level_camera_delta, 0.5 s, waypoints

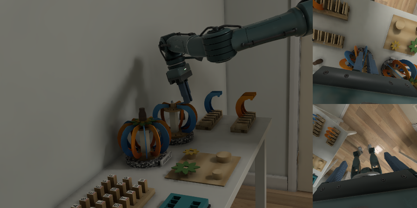R 601 112 1471, 0 100 0, 89 0 46, 110. L 84 362 1310, 23 97 -11, -41 0 -91, 13. Base. Camera 518, -2 27 96, 100 8 0

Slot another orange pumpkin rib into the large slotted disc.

R500500500 L547497527500429500500
